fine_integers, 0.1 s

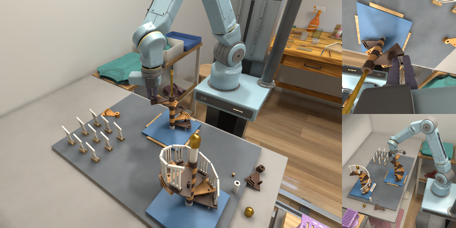R 506 -98 176, 1 0 -100, 49 -87 0, 9. Base. Camera 939 286 566, -63 -45 -64, -57 82 -1
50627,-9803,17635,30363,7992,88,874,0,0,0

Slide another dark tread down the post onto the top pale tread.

50639,-9809,17621,30327,8124,89,1888,0,-1,0
